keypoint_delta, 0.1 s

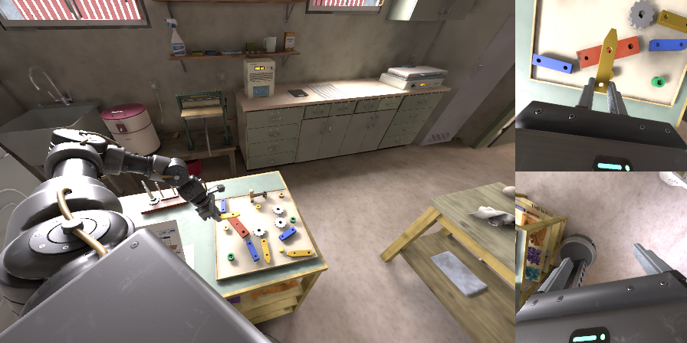R 613 346 -26, 0 100 0, 82 0 -57, 110. L -169 659 451, 33 94 8, 21 1 -98, 23. Base. Head 35 41. Camera 1548, 0 66 75, 100 0 0

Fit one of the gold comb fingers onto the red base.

L495491509493499538496499491 B500500500
